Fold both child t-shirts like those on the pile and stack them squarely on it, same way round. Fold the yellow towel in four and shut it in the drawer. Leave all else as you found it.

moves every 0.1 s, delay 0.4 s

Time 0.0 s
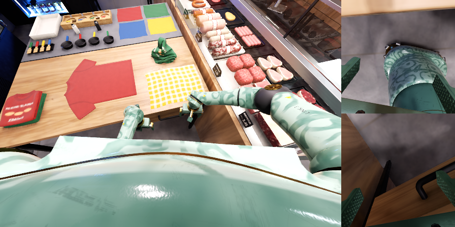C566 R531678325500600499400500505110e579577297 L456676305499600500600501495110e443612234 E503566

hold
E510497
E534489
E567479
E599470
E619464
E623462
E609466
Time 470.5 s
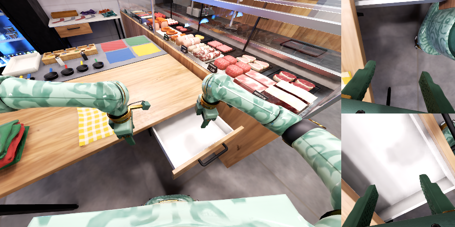C552 R534614331498600505513505401063e596576293 L459607307500600500522500402066e391538288 E496552

hold
hold
hold
hold
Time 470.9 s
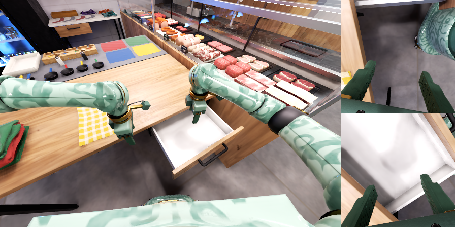C552 R526610333501600500507500400066e588571300 L459607307500600500522500402066e391538288 E496552

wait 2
B500503503
B499512512
R499500499 B497525524
B495536535
B494542542
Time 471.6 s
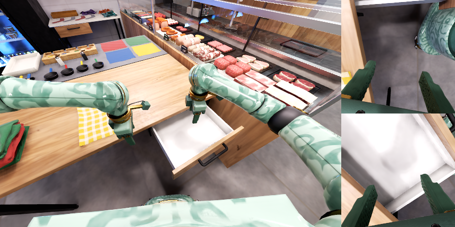C552 R526610333500600500508500400066e588572300 L459607307500600500522500402066e391538288 E496552

B494544545
B495542543
B496537537
B497527527
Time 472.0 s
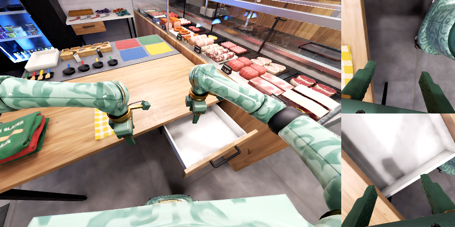C552 R526611333500600500508500400066e592572298 L459607307500600500522500402066e395538290 E496552

B498515515
B500505505
B503500501
B506500504
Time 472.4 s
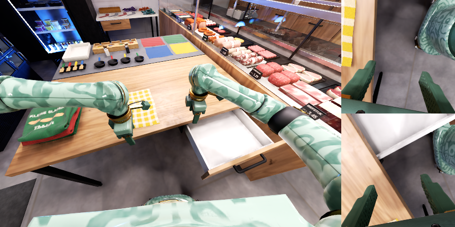C552 R526610333501600500508500400066e591572299 L460607307500600500522500402066e394538289 E496552

B509501507
B513502510
B515503512
B517503513
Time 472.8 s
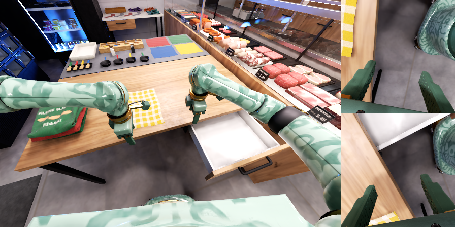C552 R526611333500600500508500400066e587572300 L459607307500600500522500402066e390538288 E496552

B519503515
B521503517
B523504518
B524504519
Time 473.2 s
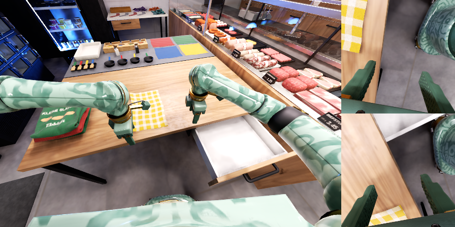C552 R526611333500600500508500400066e588572298 L459607307500600500522500402066e391538287 E496552

B525504520
B525504520
B525504520
B525504520
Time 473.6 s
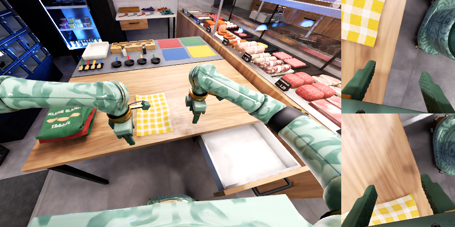C552 R526610333500600500508500400066e589572298 L459607307500600500522500402066e392538287 E496552

B524504519
B522504517
B521504516
B519503515
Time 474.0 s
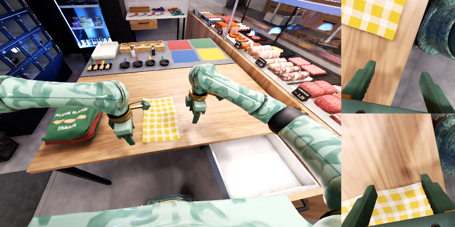C552 R526610333500600500508500400066e589572298 L459607307500600500522500402066e392538287 E496552

B517503514
B514502511
B511502509
B508501507
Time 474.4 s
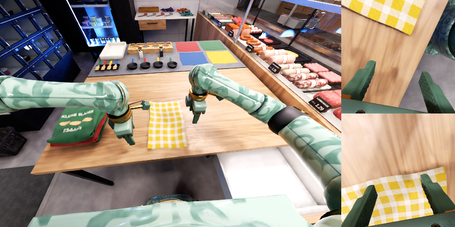C552 R526610333500600500508500400066e589572298 L459607307500600500522500402066e392538287 E496552

B505501504
hold
hold
hold
